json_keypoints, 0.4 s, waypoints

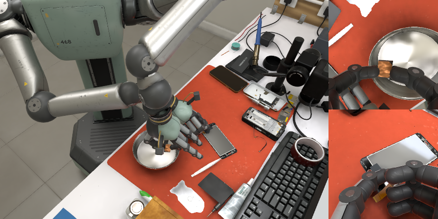R 417 406 17, 26 77 -59, 96 -16 21, 0, tips 0 0 145, 23 11 108, 0 12 108, -23 11 108. L 528 261 83, 6 14 -99, -26 -95 -15, 12, tips 0 18 129, 23 -94 136, 0 -12 131, -23 -90 139. Camera 920 203 738, -64 7 -77, 11 99 0
{"right": {"points": [386.4, 314.3, 87.8, 407.4, 407.9, 15.0, 426.7, 404.6, 19.2], "thumb": [0.0, -0.1, 145.0], "index": [23.0, 11.2, 108.2], "middle": [0.0, 11.6, 108.4], "ring": [-23.0, 11.2, 108.2]}, "left": {"points": [520.9, 244.4, 201.6, 523.8, 246.2, 80.5, 532.3, 276.8, 85.4], "thumb": [0.0, 17.5, 128.9], "index": [23.0, -94.5, 136.1], "middle": [0.0, -12.3, 130.6], "ring": [-23.0, -89.9, 138.9]}}

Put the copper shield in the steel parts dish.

{"right": {"points": [386.7, 314.6, 85.3, 407.6, 407.8, 12.0, 426.9, 404.7, 16.1], "thumb": [0.0, -1.8, 146.3], "index": [23.0, 10.9, 109.0], "middle": [0.0, 11.4, 108.2], "ring": [-23.0, 10.9, 109.0]}, "left": {"points": [503.7, 198.1, 181.0, 508.9, 208.9, 61.2, 516.7, 227.0, 64.9], "thumb": [0.0, 15.2, 127.9], "index": [23.0, -94.8, 136.1], "middle": [0.0, -8.9, 128.8], "ring": [-23.0, -89.8, 139.0]}}
